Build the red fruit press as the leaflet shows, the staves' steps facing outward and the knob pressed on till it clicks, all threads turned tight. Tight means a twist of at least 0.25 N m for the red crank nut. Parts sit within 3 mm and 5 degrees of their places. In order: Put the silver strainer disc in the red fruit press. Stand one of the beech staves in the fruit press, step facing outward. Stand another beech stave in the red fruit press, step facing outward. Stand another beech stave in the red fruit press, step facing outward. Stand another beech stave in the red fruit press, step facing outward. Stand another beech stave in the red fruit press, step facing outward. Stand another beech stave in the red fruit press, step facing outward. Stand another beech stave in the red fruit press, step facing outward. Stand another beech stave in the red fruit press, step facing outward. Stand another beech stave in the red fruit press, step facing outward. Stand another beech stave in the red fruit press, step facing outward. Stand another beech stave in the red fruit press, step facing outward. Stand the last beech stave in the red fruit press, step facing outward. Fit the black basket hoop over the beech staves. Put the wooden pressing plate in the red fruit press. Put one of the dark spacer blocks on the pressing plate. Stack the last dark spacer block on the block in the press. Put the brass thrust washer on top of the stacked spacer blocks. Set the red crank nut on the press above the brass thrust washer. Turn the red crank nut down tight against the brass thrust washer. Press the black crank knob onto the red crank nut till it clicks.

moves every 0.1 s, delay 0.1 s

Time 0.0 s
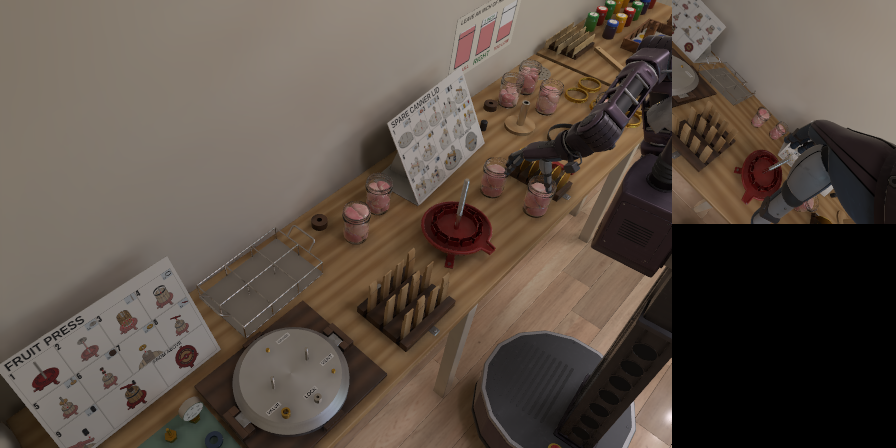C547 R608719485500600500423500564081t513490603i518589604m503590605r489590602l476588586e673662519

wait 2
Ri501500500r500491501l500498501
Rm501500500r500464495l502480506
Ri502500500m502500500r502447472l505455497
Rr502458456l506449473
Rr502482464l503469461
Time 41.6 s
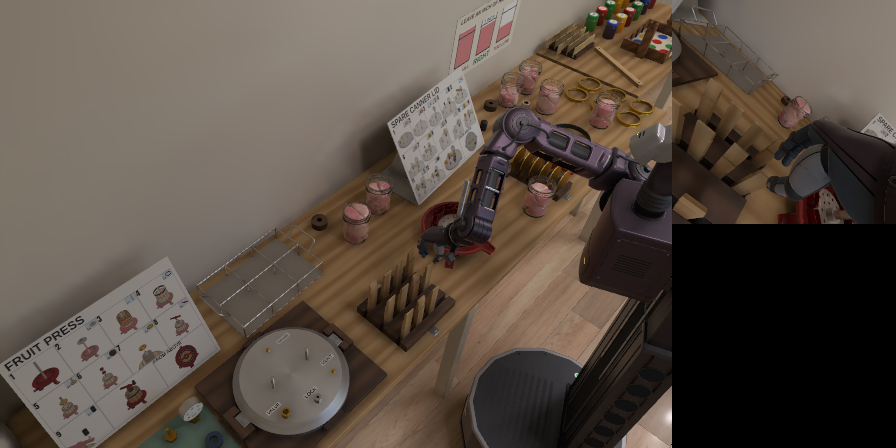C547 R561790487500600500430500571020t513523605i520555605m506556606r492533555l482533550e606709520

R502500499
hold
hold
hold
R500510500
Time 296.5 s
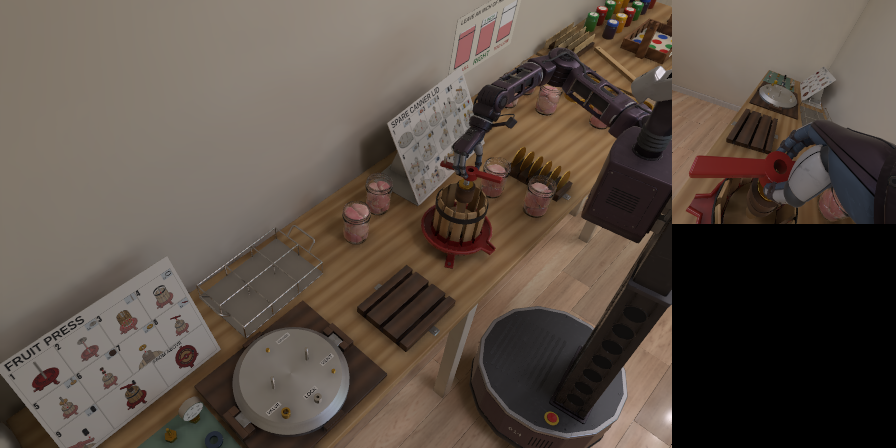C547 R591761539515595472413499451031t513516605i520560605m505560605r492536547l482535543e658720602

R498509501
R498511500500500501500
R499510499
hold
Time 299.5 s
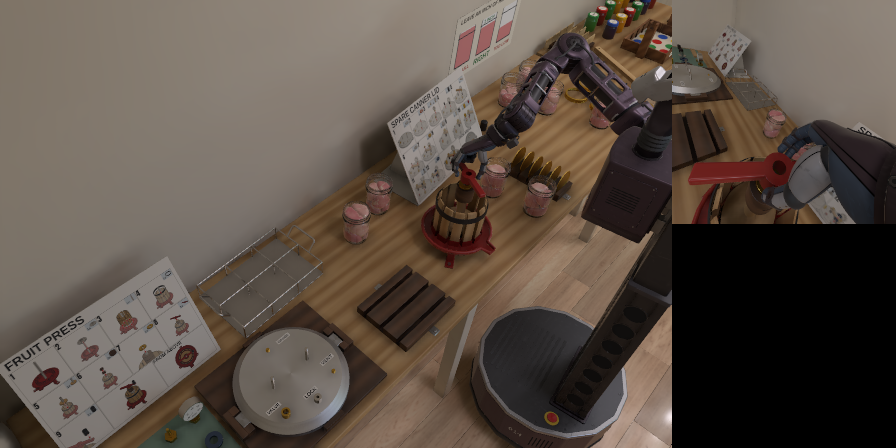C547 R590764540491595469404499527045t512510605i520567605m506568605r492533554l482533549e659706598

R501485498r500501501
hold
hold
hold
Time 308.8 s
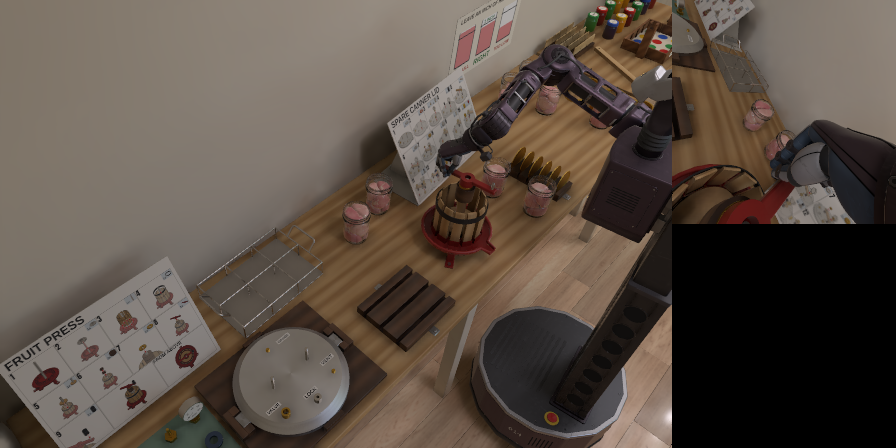C547 R577767544500600500404500527000t513535605i520542606m506542605r492534554l482533549e646708586

R505500506
R508499512
R507499511t500504499
Rt500506498i499496498m499496498r500500499l501500499
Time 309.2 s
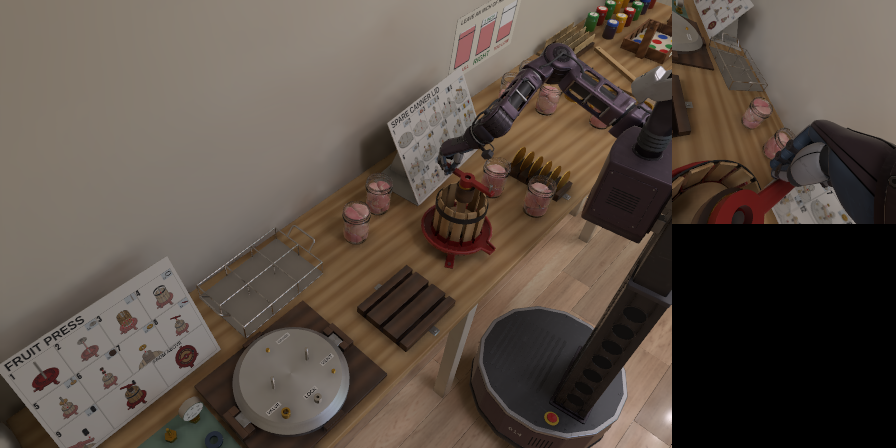C547 R578767547500600500404500527000t513536605i520542606m506543606r492534554l482533549e648708588

R501500501r500500498l501500498
hold
Rr500500498
R502500502l500501499
R503500504
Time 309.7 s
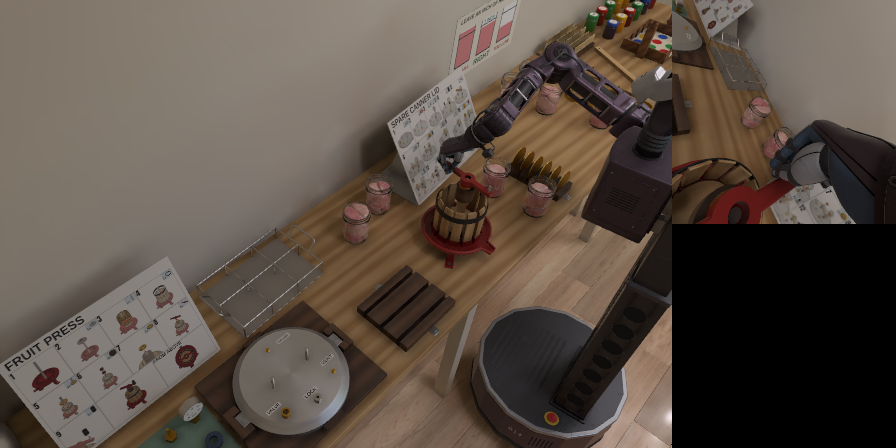C547 R579767547500600500404500527000t513537605i521542605m505542606r492534552l483533547e649708589

R504500504
Ri498496499
hold
R502500502
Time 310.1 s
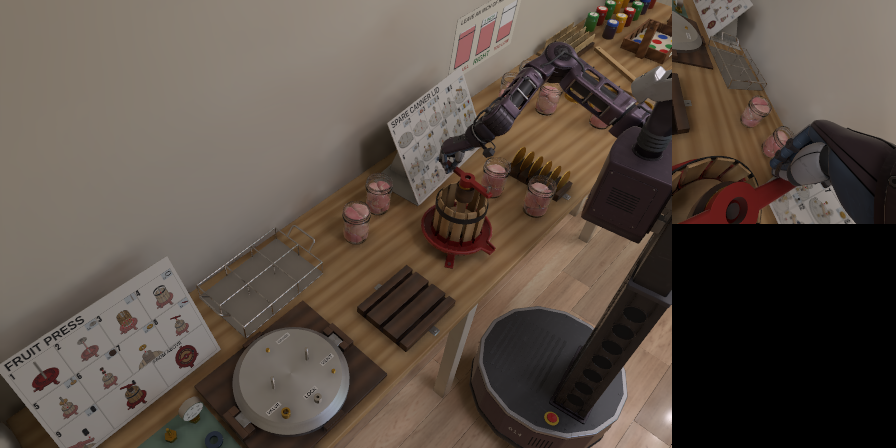C547 R579767548500600500404500527000t514537604i521543606m505543606r492534551l482534547e649708590

hold
R502500501
R500500498
R497500495
R495500491
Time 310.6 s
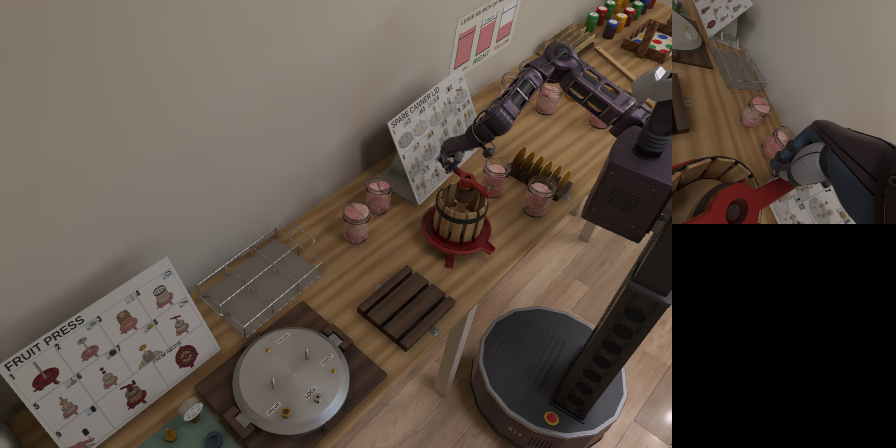C547 R579767548500600500404500527000t513537604i520542606m505542605r492534551l482534547e649708590

R495499488t500503499i499498499m500499499e493497490
R497499491t500503499r500500501l500500501
R498499496m500499499
R500500499t500504498m500498499
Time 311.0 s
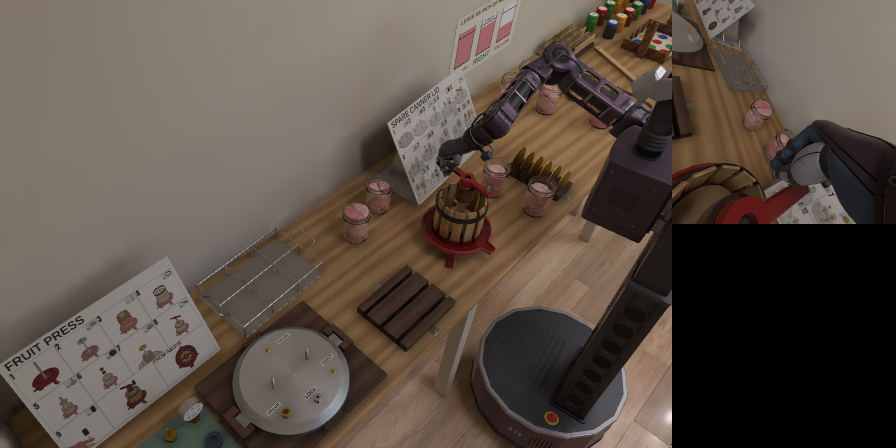C547 R577767545500600500404500527000t513536605i520543605m505542605r492534552l482534547e647708587

Ri499497499
Rt500505498m500497499
R500486499t500502500i500499500m501500500
R501462500t500492501i501509501m501510501r500500501l500499501
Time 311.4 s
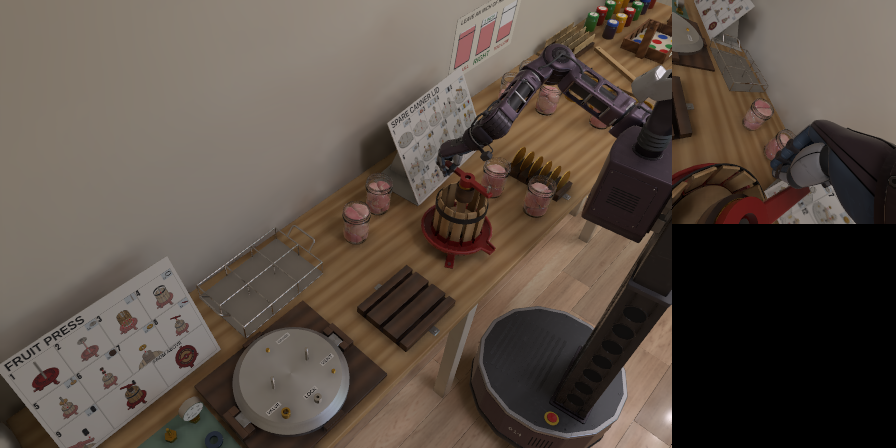C547 R577767545500600500404500527000t513536604i520543606m505542605r492534552l482534547e646708586

R508458511500501500500t500480501i501519501m500521501r500500502l500500501
R520479529500504500500t500477500i500522499m500522500l500500501e526488521
R528504544500506500500r500500502l500500501e533499532
R531518550500506500500l500500501e536507536
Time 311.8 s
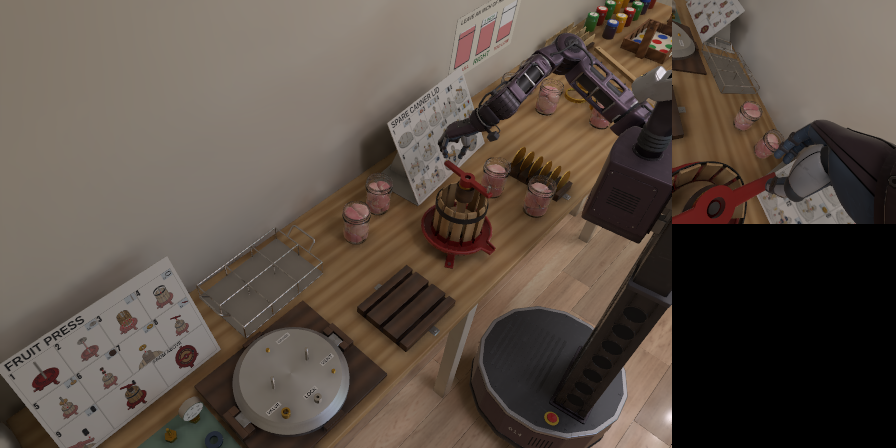C547 R582755552500600500405500530032t513517605i521561606m506563606r492534554l482533549e653702590

R531522550500506500500e537512535
R531524549500506499500e537515532
R531525549500506499500e539517529
R531524549501506500500e541517526
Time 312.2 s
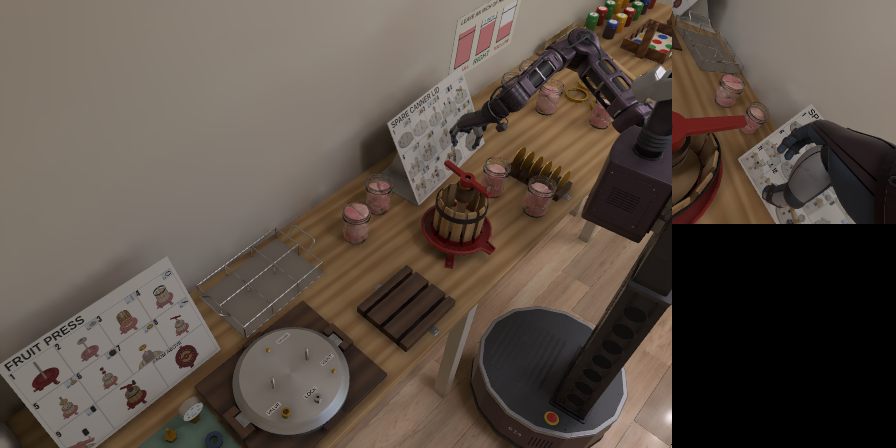C547 R595764573500600499408500538042t513512605i520567605m506566605r492534555l482533549e668706604

R531524549501506500500e542518523
R531524548500506500500e543519520
R531524548500506499500e542519516
R531524549500507499500e541519512
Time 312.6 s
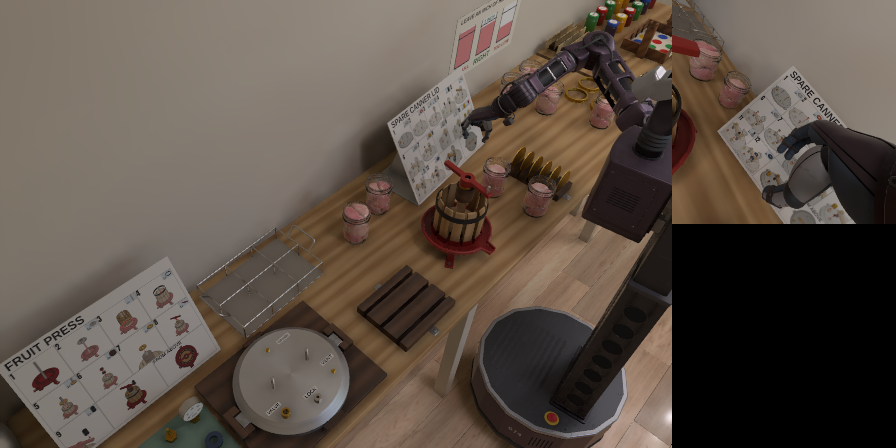C547 R606773591499600500411500545042t513512605i520567605m506566605r492534555l482533549e685714614

R530523549501507500500e540520509
R530523548501506500500e539518506
R529524549500506500500e537517504
R527524550500506500500e531516502
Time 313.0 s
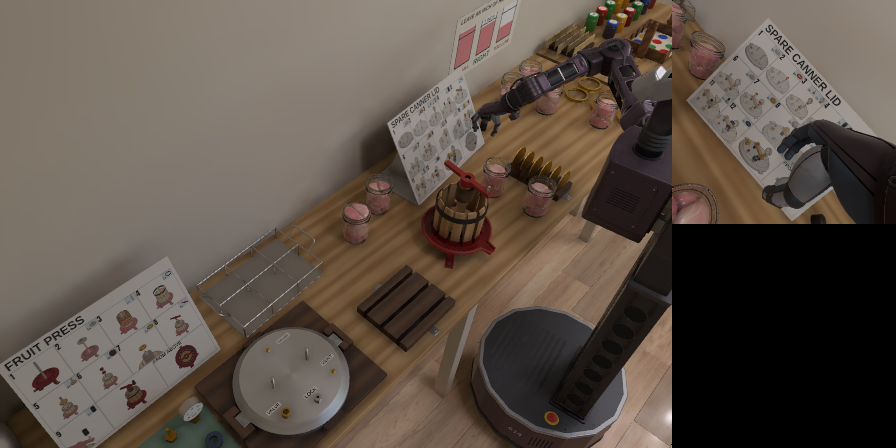C547 R620784615500600500416500554042t513512605i520567605m506566605r492534555l482533549e702722618

R525524552501506500500e524513500
R522524554501507500500
R517522555501507500500
R514523556500506500500
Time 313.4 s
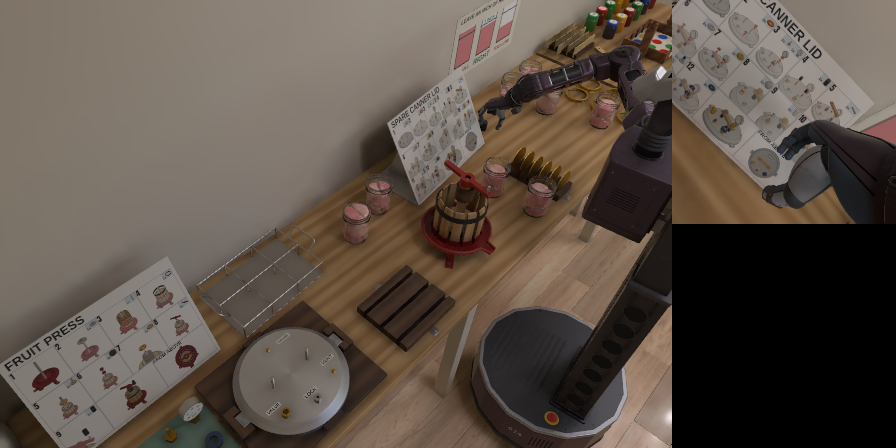C547 R630794636500600500421500561042t513512605i520567605m506566605r492534555l482533549e712727618

R511523557500506500500
R509523557501506500500
R508523558501506500500
R508523557501506500500
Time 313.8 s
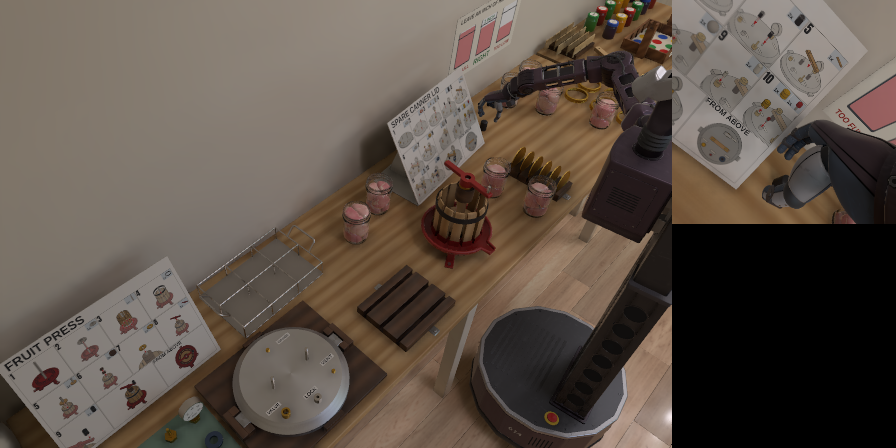C547 R635804660500600499426501567042t513512605i520567605m506566605r492534555l482533549e710732619

R506517544501505500500
R503509522
hold
R499498498
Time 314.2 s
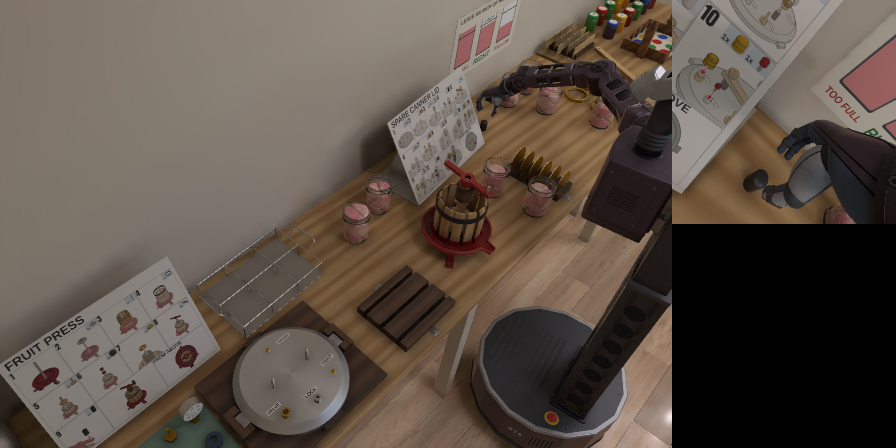C547 R638811675500600499430501571042t513512605i520567605m506566605r492534555l482533549e701740619

R499498498
R499501499
R500512499
R501523499
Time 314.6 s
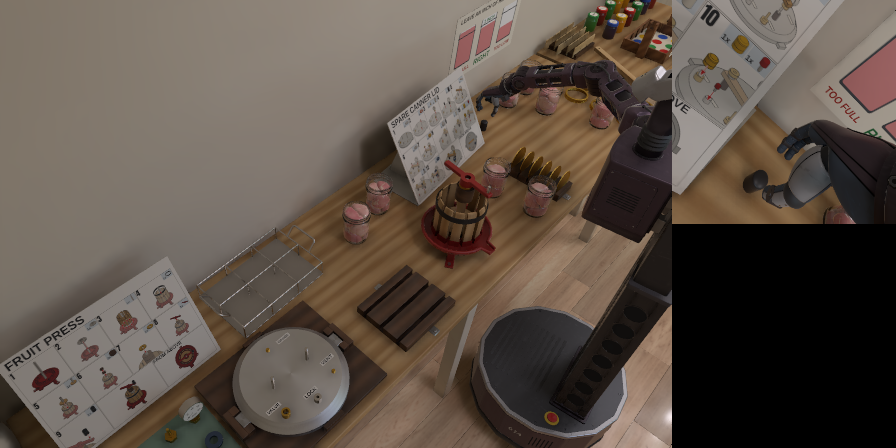C547 R638811675500600500430500571042t513512605i520567605m506566605r492534555l482533549e700740619

R501527498
R501523499
R501518498
R500512498
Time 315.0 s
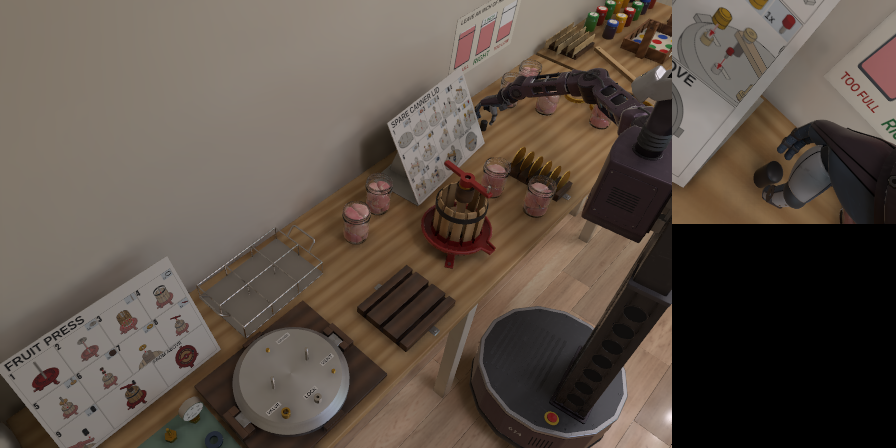C547 R638821676500600500430500571042t513512605i520567605m506566605r492534555l482533549e698746618

R500506499
R500501499
hold
hold
hold
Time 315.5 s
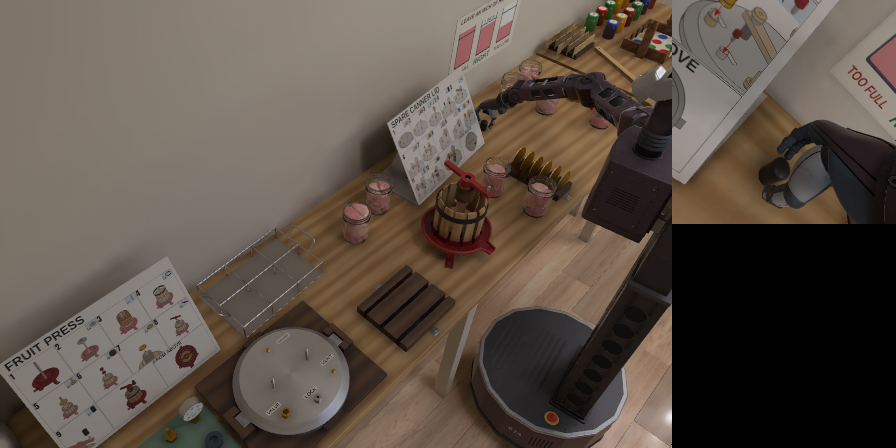C547 R638824676500600500430500571042t513512605i520567605m506566605r492534555l482533549e696749617

hold
R500498498
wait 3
Rt500506500i499495500m500495500
hold
Rt500506500i500495500m500495500
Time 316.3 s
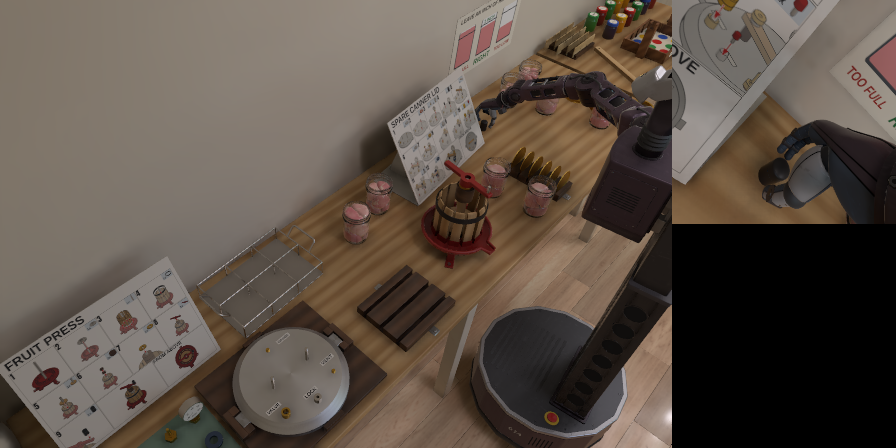C547 R638824675500600500430500571039t513513605i520566605m506565605r492534555l482533549e696749617

Rt500505500i500495500m500495500
Rt500505500i500495500m500495500
Rt500504500i500495500m500495500
Rt500505500i500495500m500495500
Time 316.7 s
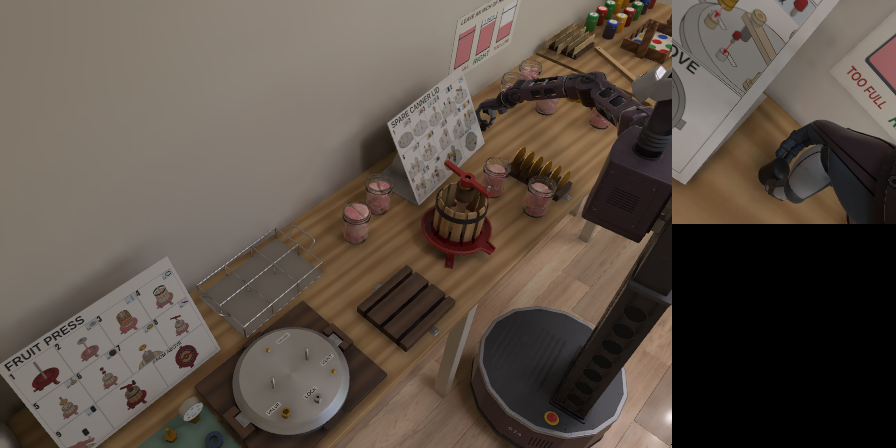C547 R638824675500600500430500571025t513520605i520559605m506558605r492534555l482533549e696749617

Rt500502500i500495500m500494500
Rt500503499i500499499m500499499
Rt500506498i500499499m500499498r500500498l501500499
R500495499l501500498
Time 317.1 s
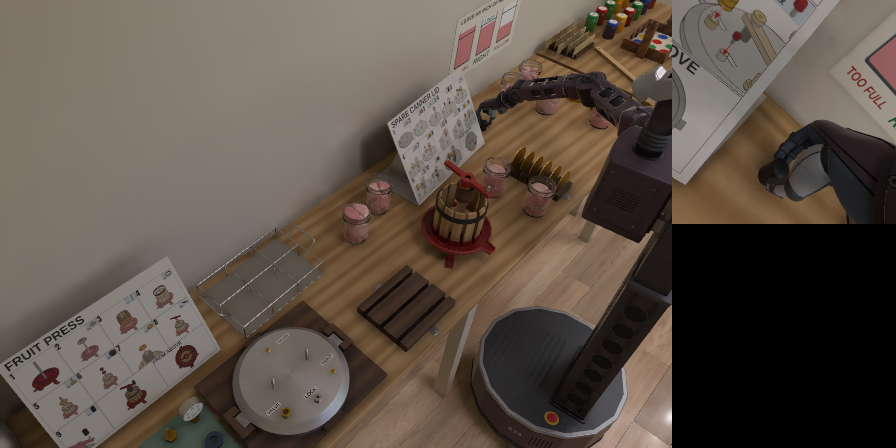C547 R638823675500600500430500571021t513521605i520555606m506555606r492534555l482533549e696749617

R500488498t500507499i499496500m499496500r500500498l500500498
R500481498r500500498l500500498
R500477498
R500480499
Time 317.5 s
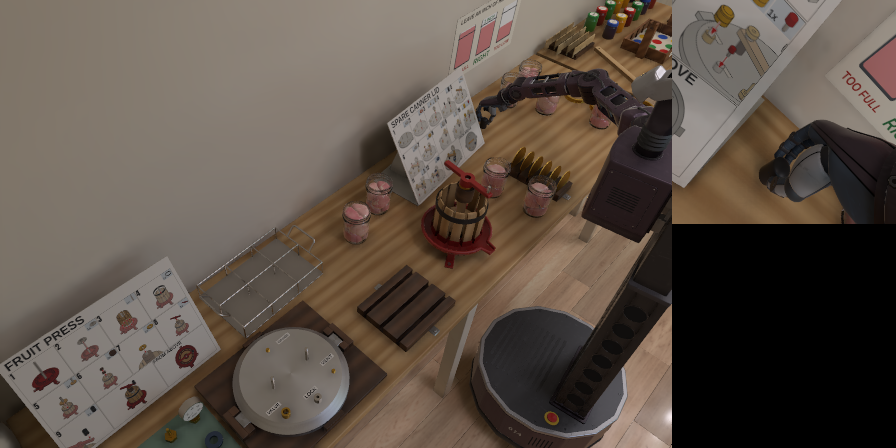C547 R638821675500600500430500571020t513523605i520556606m505556606r492534553l482533548e698746618

R500488499
hold
R500499498
hold
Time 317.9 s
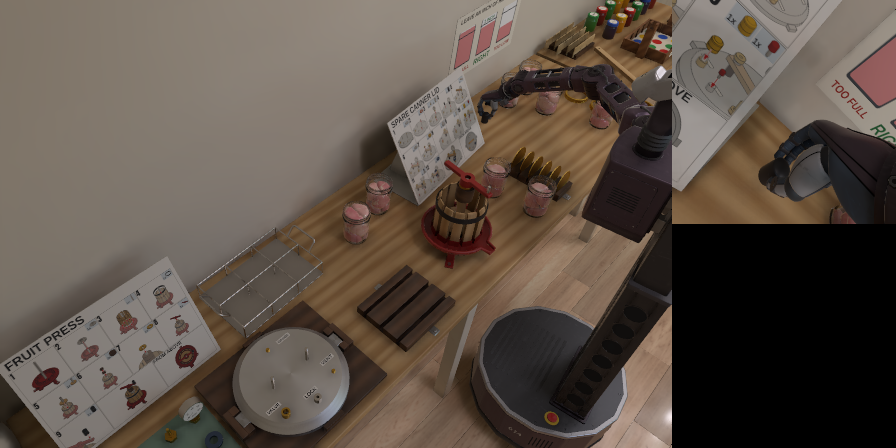C547 R638815675500600500430500571020t512522605i520555606m505555606r492534552l482533547e700743618

hold
R495488476500499500500
R490477453500498500500
R487469440500497500500e524471502
R487470440500497500500e519478499
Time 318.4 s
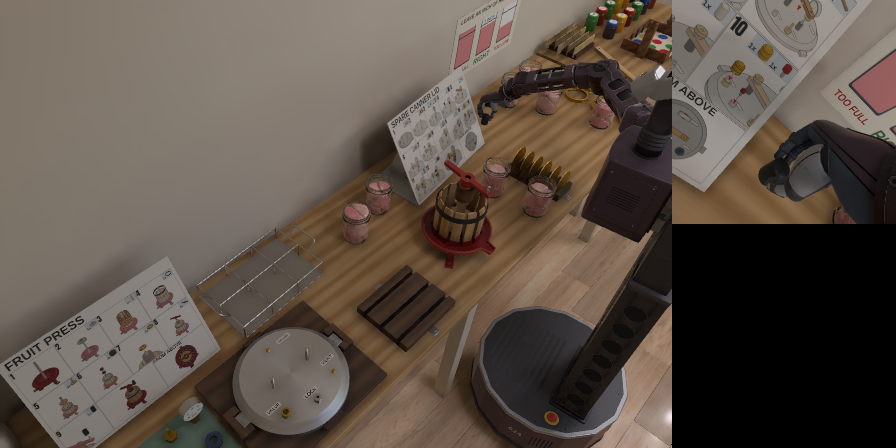C547 R636811667500600500429500570020t512522605i520555606m505555606r492534552l482533547e704738619

R486471440500497500500e514484499
R487472440500497500500e509488499
R487470442499497500500e504487499
R487471441499497499500
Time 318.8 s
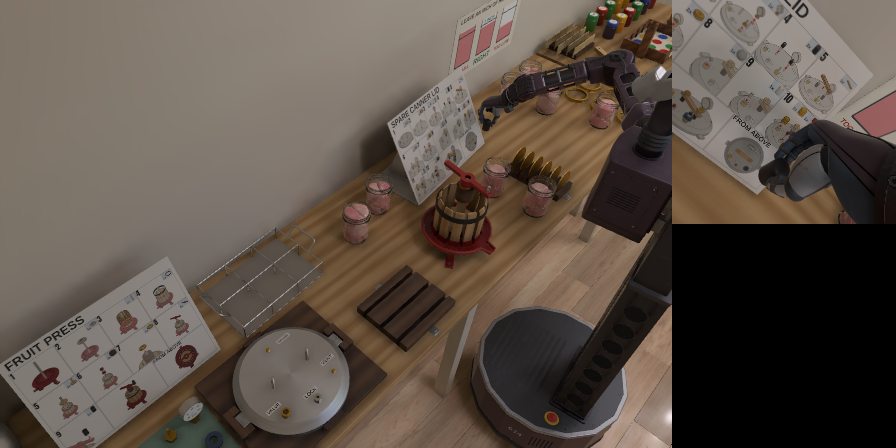C547 R630799643500600501426499567020t512522605i520555606m505555606r492534552l482533547e710730618

R486471441500497499500
R486471442500497500500
R486471441499497500500e479483498
R487471441499497499500
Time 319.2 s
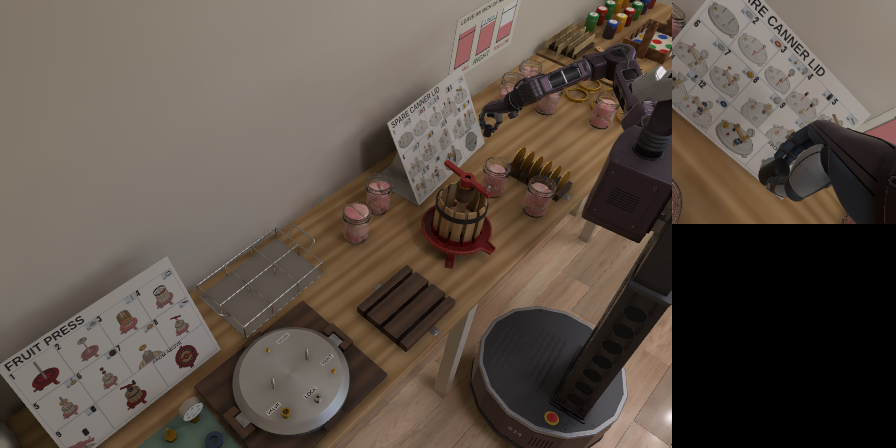C547 R625787620500600501424499565020t512522605i520555606m505555606r492534552l482533547e707726618

R487471441500497499500
R486471441500497499500e466473492
R486472442500497500500e461461484
R486472442499497500500e460452476
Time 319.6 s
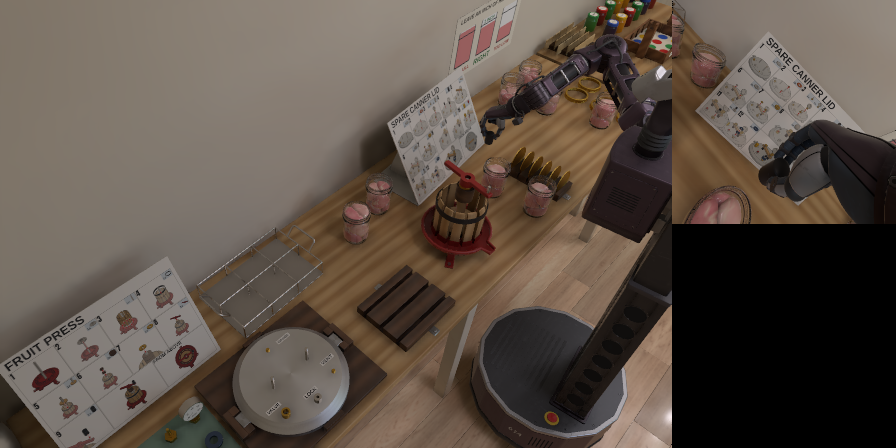C547 R619775597500600500421500561020t512522605i520555606m505555606r492534552l482533547e695717616

R487471442499497500500e462448468
R487471441500497499500e464447460
R487471442500497499500e467455457
R487471441500497500500e472457453
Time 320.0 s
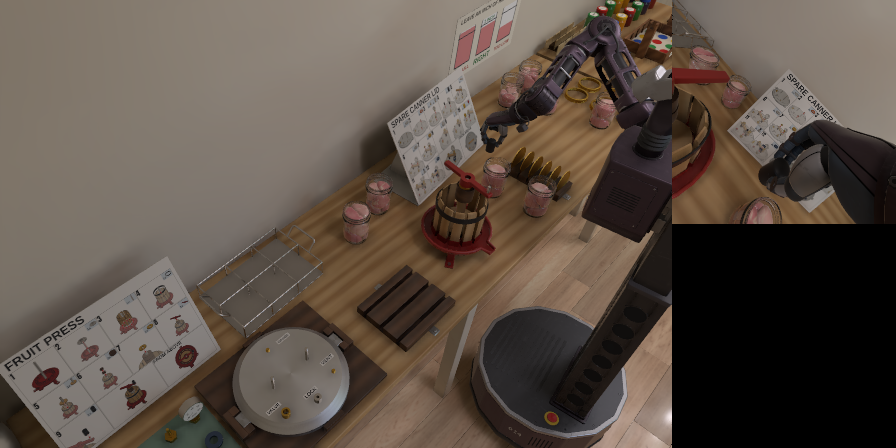C547 R614765576500600500419500559020t512522605i520555606m505555606r492534552l482533547e679696604

R487472443499497500500e477464453
R487471442500497500500
R487472442500497500500
R487472442500497500500e482484457
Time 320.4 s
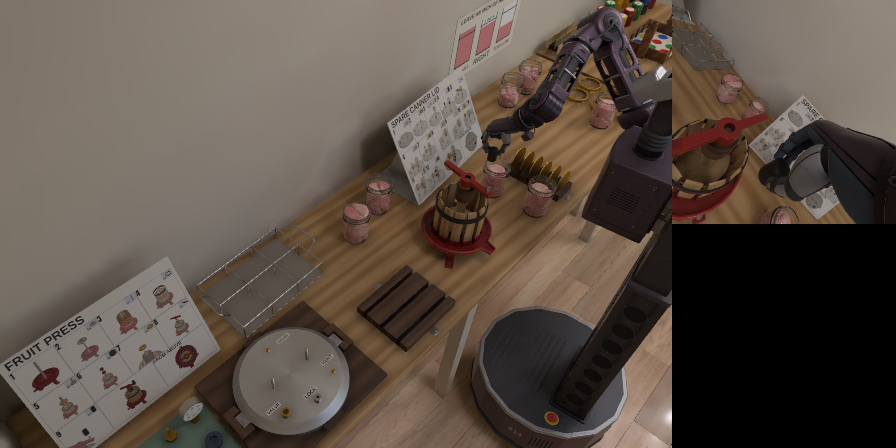C547 R608752550501600500416500555020t512522605i520555606m505555606r492534552l482533547e668681585

R487476444499497500500e487481451
R488484448499497500500e488486455
R492505466e482503477
R496523485e476519499
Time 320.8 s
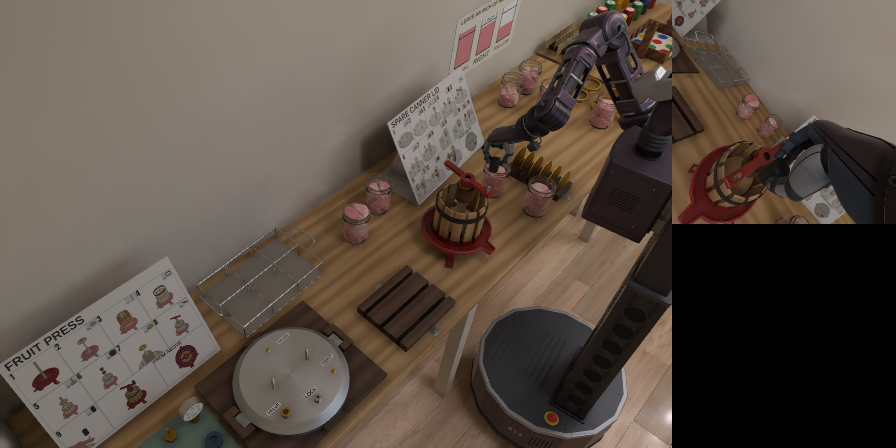C547 R603743527501600500414501552020t512522605i520555606m505555606r492534552l482533547e661674566

R499521499e483517507
hold
R501501500
hold
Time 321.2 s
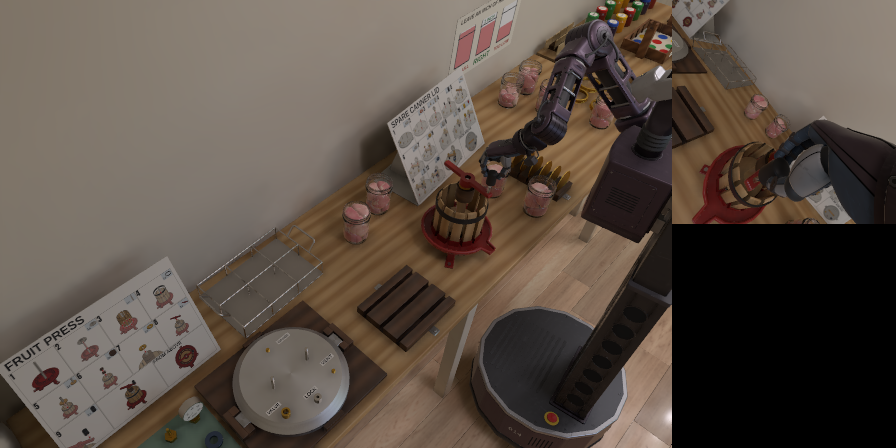C547 R601749524501600500414501551020t512522605i520555606m505555606r492534552l482533547e655679566

hold
hold
hold
R500501501
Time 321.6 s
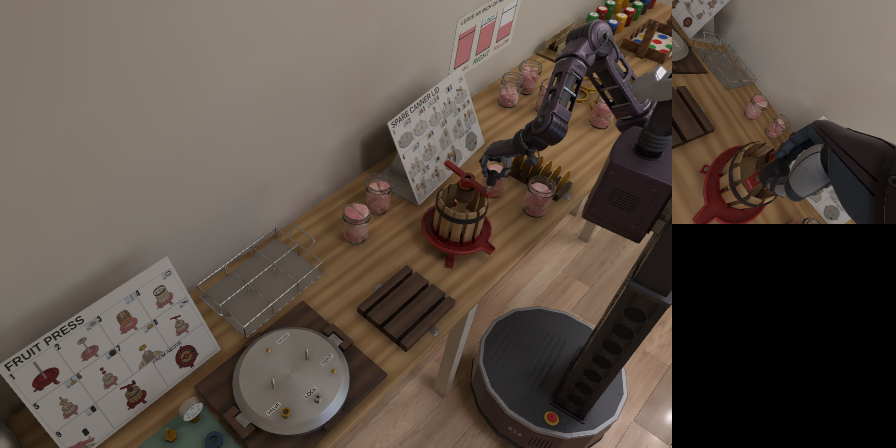C547 R602750524501600500414501551020t512522605i520555606m505555606r492534552l482533547e655679566

hold
hold
hold
R499503499500500501500
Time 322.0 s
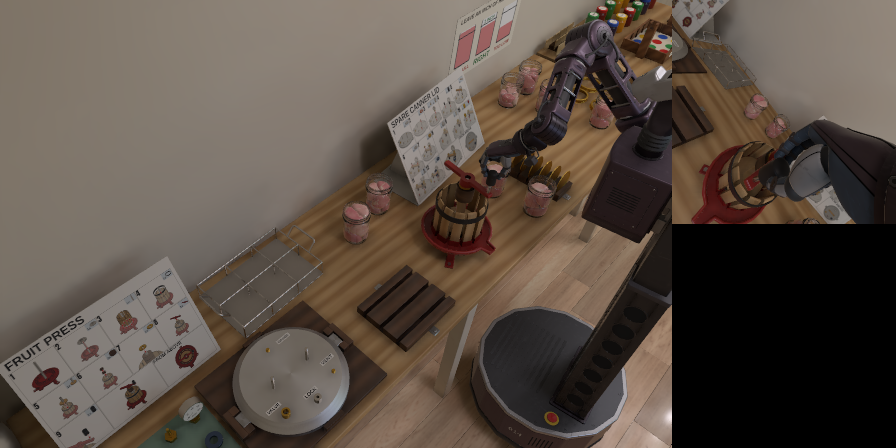C547 R602750524501600500414501551020t512522605i520555606m505555606r492534552l482533547e655680566

R499507499e494508503
R499510499500500501500e491511506
R499511500e491511505
R500511499e493508502
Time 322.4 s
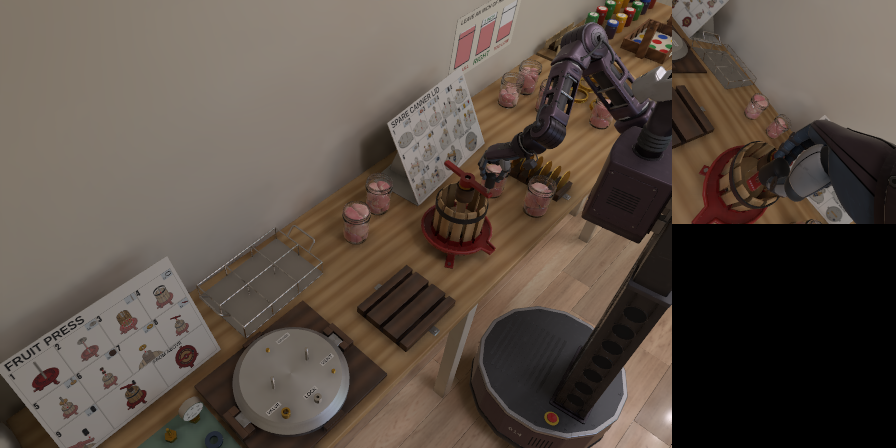C547 R601753524499600500414500551020t512522605i520555606m505555606r492534552l482533547e653682567

R501511499e494507501
R500511499e494508502
R500511500e493509503
Re495507502
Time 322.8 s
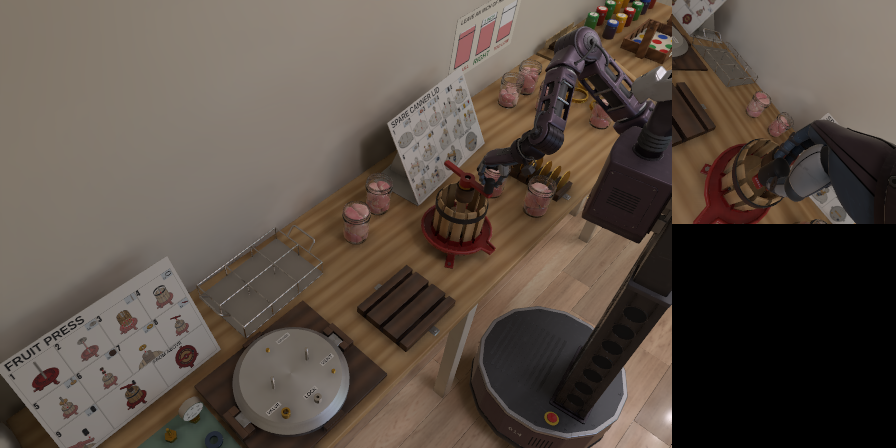C547 R601757524499600500414500551020t512522605i520555606m505555606r492534552l482533547e650685568

hold
hold
R499501500t501512497i499495498m500495497r499500499
Rt503530488i498486495m500486493
R500504500t507546472i497476489m499478487r500501498l500501499
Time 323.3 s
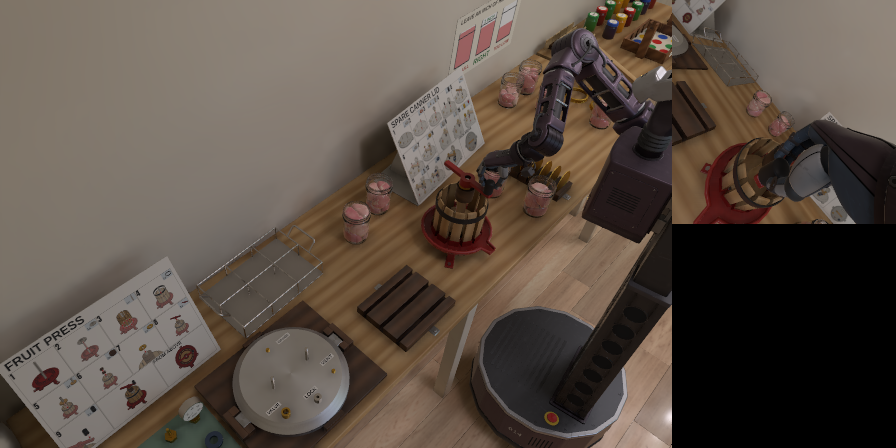C547 R601758524499600500414500551020t513522605i519554606m505554606r492534552l482533547e649687569

R500507500t509552460i496472485m499474483l500501498
R499510500i496472485r500500498
R499513500t509550461m498473483r500500498l500501498e492511502
R498513500e493511503
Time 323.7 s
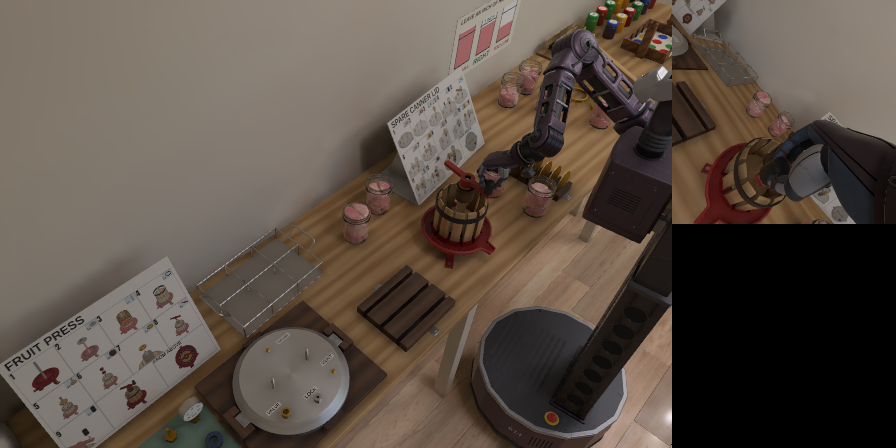C547 R602759524499600500414499551016t513524604i521553605m505553604r492535550l482534545e648687569

Rm499474484r500501498
R498512500
hold
hold
R498506500t507547468i495476488m499477487r500501499l500500499
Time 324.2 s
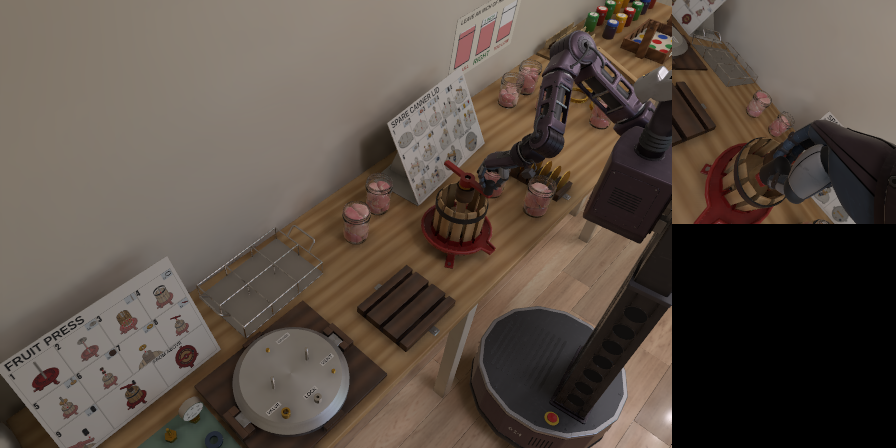C547 R602759524498600500414499551016t513524604i521553605m505553604r492535547l482535543e648689570

R498501500t506542476i496479491m499480490
R498500500t504535482i496483493m500484492r500501498l500501498
R498499500t503529488i498487495m499487494
R499497500t502522493i501491497m498491497
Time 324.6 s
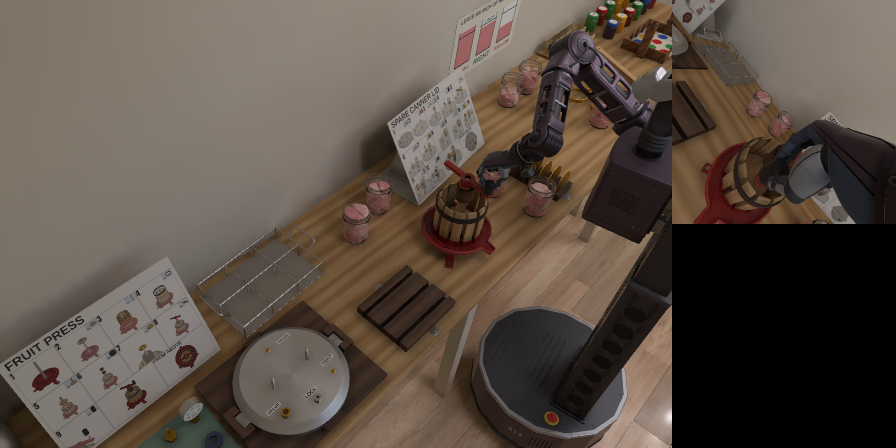C547 R601759524499600500414500551018t513523604i519553605m507553605r492537546l481536542e648689570

R499496500t501513497i500496499m498495499r499501499
R499496500500500501500t501511498i499497500m500497499r499500500
Rt501510498i499498500r500500501l500499501
Rt500509498i500499500m500498499r500499502l501499502
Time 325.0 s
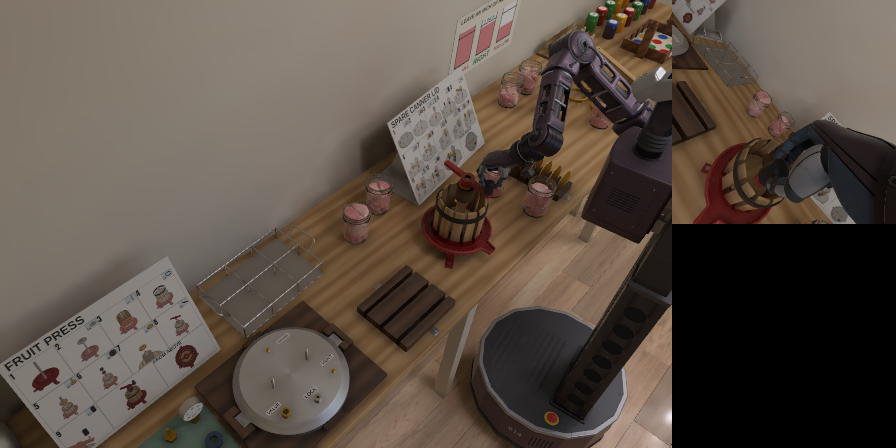C547 R601758524499600500414499551020t513521605i520554606m505553605r491537545l481536541e648689570

Rt500508498m500498499r500499503l501499502
Rr500499503l501499502
Rt500504499i500499499m500499499r500500501l500500501
Rt500500501i499500500m500499500r500500499l500500499
Rt500498500i500502500m500502500
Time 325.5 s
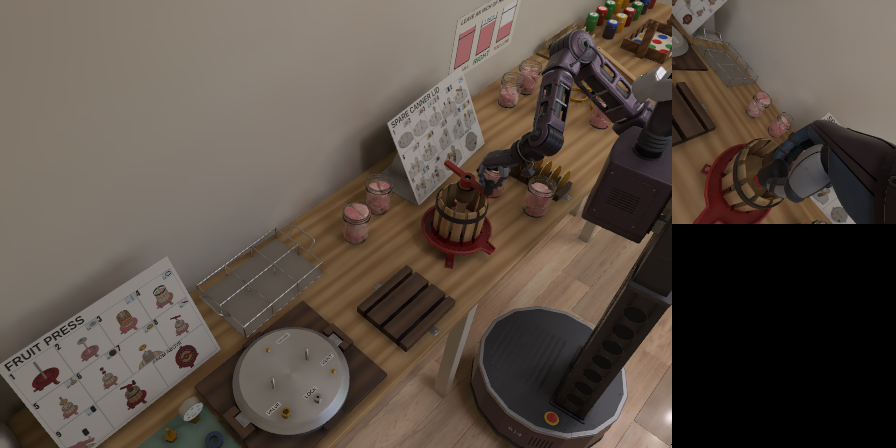C547 R601758524499600500414499551020t513521605i520554606m505554605r492535549l482535544e648688570

Rt500497499i500505500m500505500
Rt500492499i500511500m500511500r500500501l500500501
Rt500492499i500510500m500510500r500499504l500499503
Rt500496500r500499503
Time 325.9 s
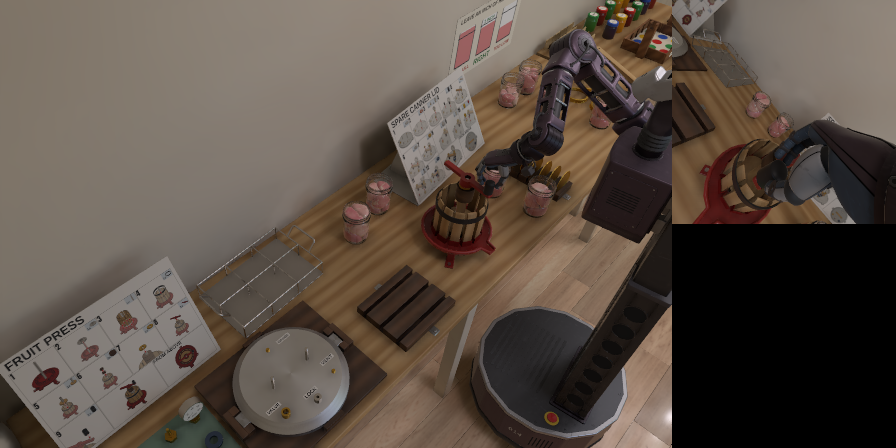C547 R601758524499600500414499551027t513518605i520557605m505557605r492535547l482535543e648688570

Rr500499505l501499504
Rt500501500l500500503
Rr500500504
Rr500500502l500500501
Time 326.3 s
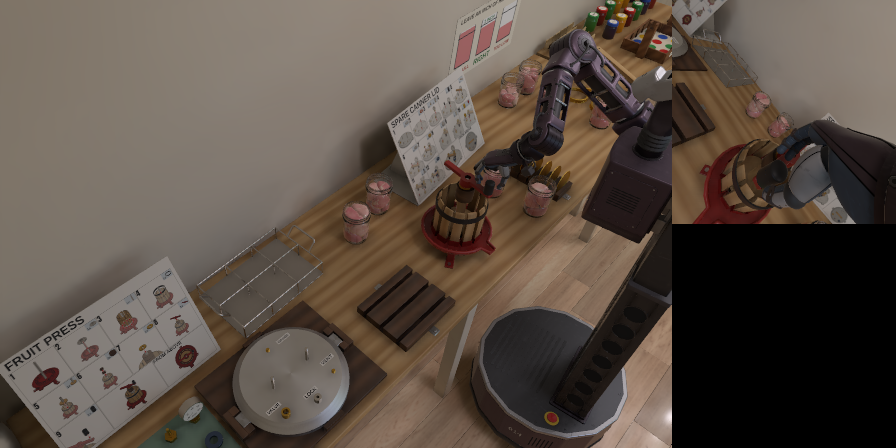C547 R601758524499600500414499551041t512512605i520566605m505566605r492534553l482534548e648688570

Rl500500501
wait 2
R501492499l501499501
R501480499e509489499
R505469498e520475495
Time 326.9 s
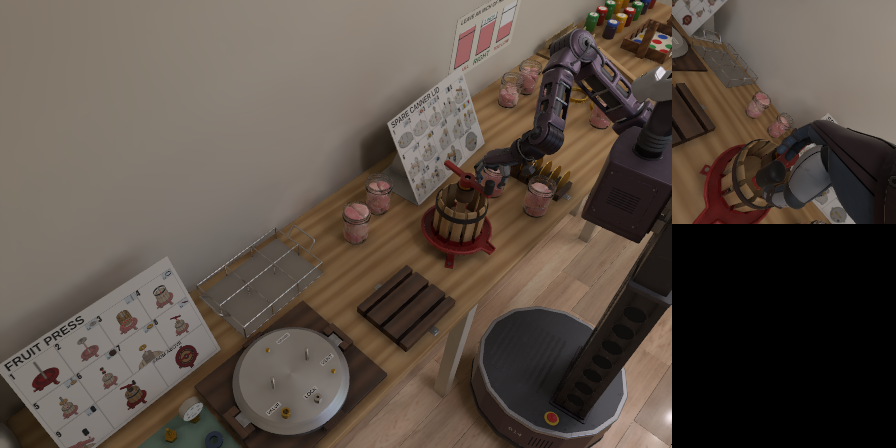C547 R601756524499600499414499551041t512513604i520566605m505566605r492534555l482533550e649688570

R514463496e530465489
R523462493e538460484
R531462491e546460481
R532465490e545467483
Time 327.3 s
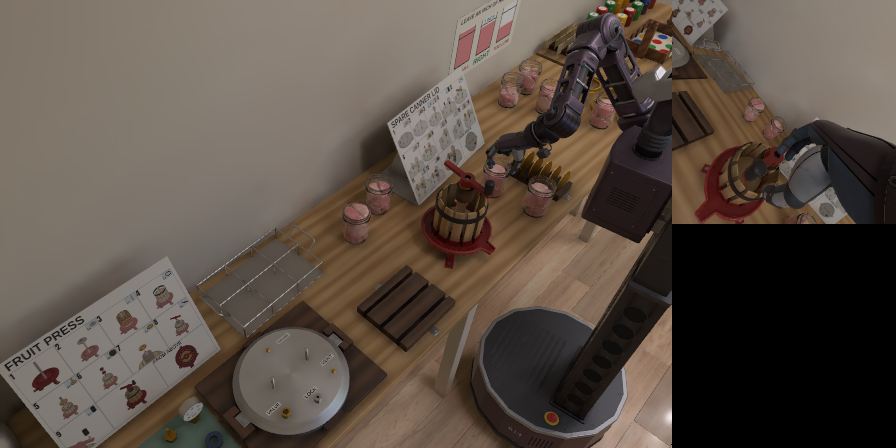C547 R608741523498600500414499551041t512513604i520566605m505566605r492534555l482533550e660675566

R529469491e536479491
R520479494
R509490498
R501498499
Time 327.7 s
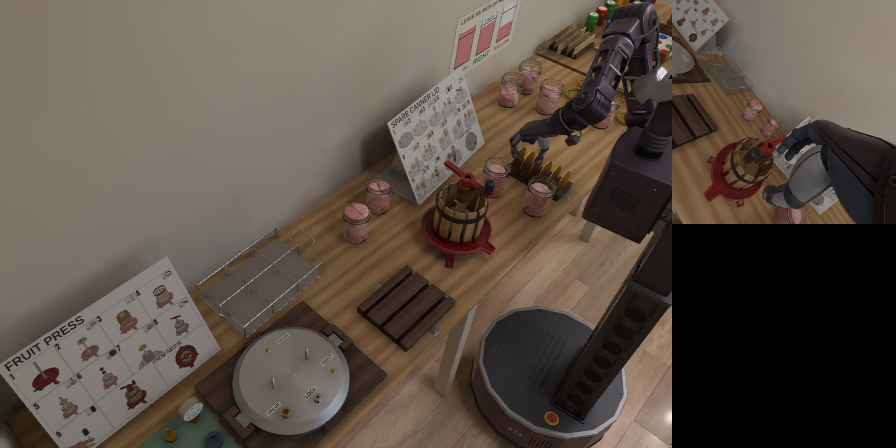C547 R618731520498600500414499551041t512513604i520566605m505566605r492534555l482533550e675666562

hold
hold
hold
hold
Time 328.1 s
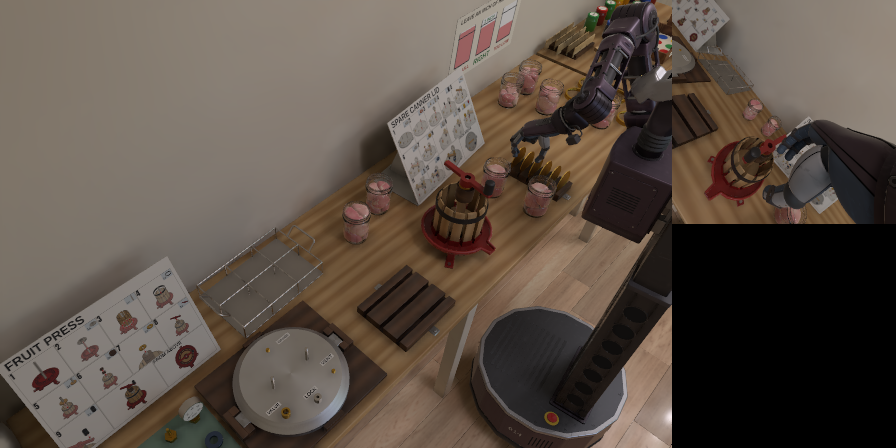C547 R618730519499600500414499551041t512513604i520566605m505566605r492534555l482533550e675665562

hold
hold
hold
hold
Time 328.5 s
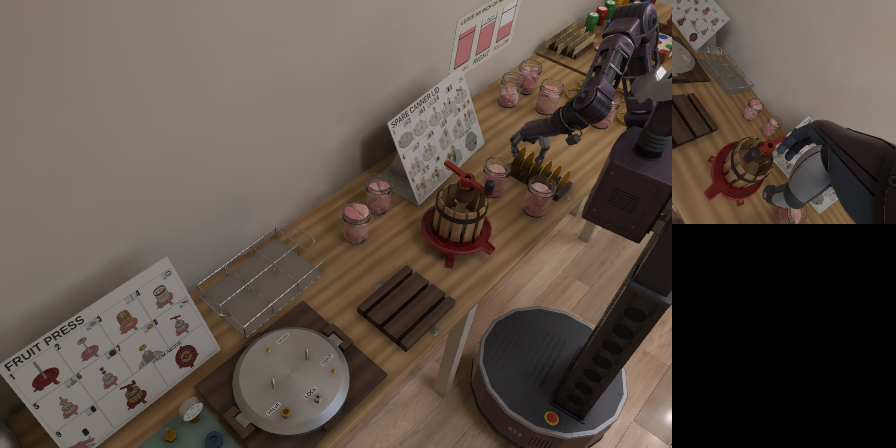C547 R618730519499600500414499551041t512513604i520566605m505566605r492534555l482533550e675665562

hold
hold
hold
hold
